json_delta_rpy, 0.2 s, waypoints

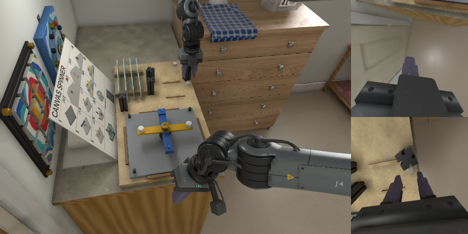R 118 -338 888, 0 -1 -100, -100 1 0, 36. L 293 250 966, 37 -1 -93, -93 0 -37, 0. Base. Camera 373 506 1572, -16 -65 -74, -98 19 4

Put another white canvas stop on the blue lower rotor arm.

{"right": {"position": {"x": -1.0, "y": -3.3, "z": -26.6}, "rotation": {"roll": 0.1, "pitch": -0.1, "yaw": 0.5}}, "left": {"position": {"x": 0.3, "y": -0.3, "z": -0.2}, "rotation": {"roll": 0.2, "pitch": 0.5, "yaw": 0.4}}, "base": {"forward": 0.3, "left": -0.2, "turn_left": 0.0}}
